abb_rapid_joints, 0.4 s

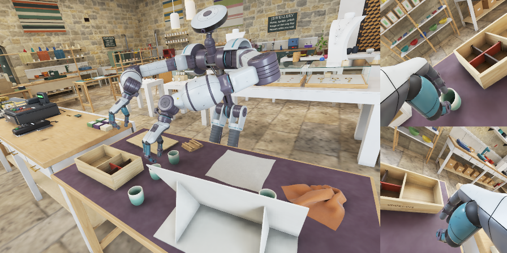R joints 101 50 -88 110 46 -82 83, 753 -209 1012, 0 -1 -100, 94 -34 0, 24, tips 21 36 153, 29 80 154, 6 80 154. L joints 109 44 -106 100 49 -59 77, 799 177 949, 0 -1 -100, -100 -8 0, 20, tips 22 -38 152, 30 -78 153, 6 -80 154. Torso joints 502. Base. Camera 1232 877 1421, -64 -66 -39, -68 73 -11
T_ROB_R: MoveAbsJ [101.3,49.6,-88.4,109.5,45.9,-81.7,83.4], vmax, fine, tool0;
T_ROB_R: g_MoveTo 24.1;
T_ROB_R: Set_thumb [21.3,35.5,153.0];
T_ROB_R: Set_index [29.4,79.9,154.3];
T_ROB_R: Set_middle [5.6,80.3,154.1];
T_ROB_L: MoveAbsJ [109.4,44.5,-106.2,100.2,49.0,-59.5,76.8], vmax, fine, tool0;
T_ROB_L: g_MoveTo 20.4;
T_ROB_L: Set_thumb [22.3,-37.9,152.1];
T_ROB_L: Set_index [29.6,-77.5,153.4];
T_ROB_L: Set_middle [5.8,-79.8,154.0];
Set_torso [502.1];
Set_base [0.0,0.0,0.0];

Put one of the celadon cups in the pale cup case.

T_ROB_R: MoveAbsJ [101.4,49.7,-88.3,109.5,46.1,-81.8,83.2], vmax, fine, tool0;
T_ROB_R: g_MoveTo 24.0;
T_ROB_R: Set_thumb [21.3,35.6,153.0];
T_ROB_R: Set_index [29.4,79.7,154.3];
T_ROB_R: Set_middle [5.7,79.7,154.2];
T_ROB_L: MoveAbsJ [109.5,44.5,-106.2,100.2,49.1,-59.5,76.7], vmax, fine, tool0;
T_ROB_L: g_MoveTo 26.3;
T_ROB_L: Set_thumb [21.7,-34.5,153.1];
T_ROB_L: Set_index [29.7,-81.8,154.4];
T_ROB_L: Set_middle [6.0,-81.8,154.4];
Set_base [0.0,-0.1,0.0];
